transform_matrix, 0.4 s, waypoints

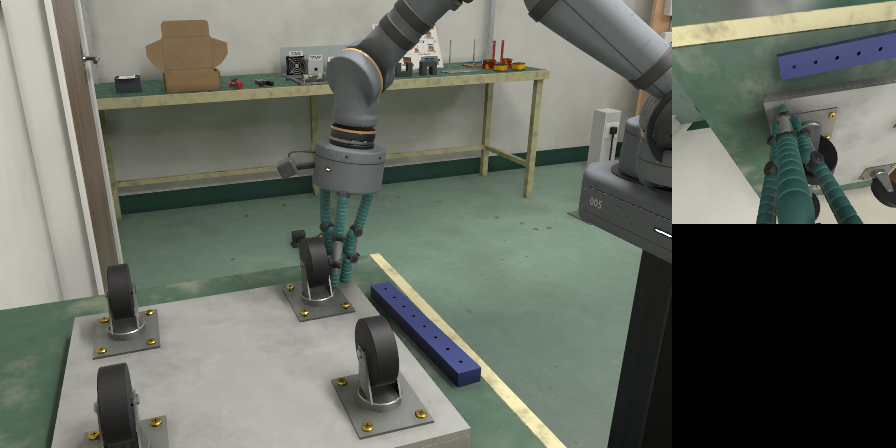R 532 -121 827, 15 2 -99, -59 80 -8, 20. Base. Camera 754 651 1215, -26 -90 -36, -96 29 -2
matrix: -0.792 -0.592 0.150 0.532 -0.597 0.802 0.016 -0.121 -0.130 -0.077 -0.989 0.827; gripper: 0.020
base: 0.000 0.000 0.000

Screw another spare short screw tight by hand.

matrix: -0.224 -0.969 0.103 0.537 -0.965 0.235 0.116 -0.127 -0.136 -0.073 -0.988 0.827
